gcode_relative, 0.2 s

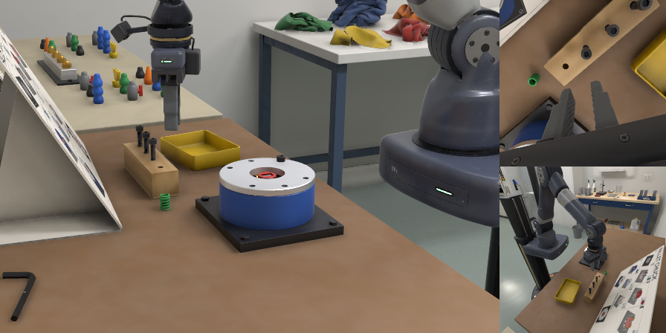R 509 -189 976, 0 0 -100, -53 -85 0, 22. Base. Camera 1043 947 1329, -48 -81 -33, -86 51 0

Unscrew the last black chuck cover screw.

G91 G1 X-23.8 Y34.4 Z0.5 A-0.2 B0.0 C-14.2 S24.9
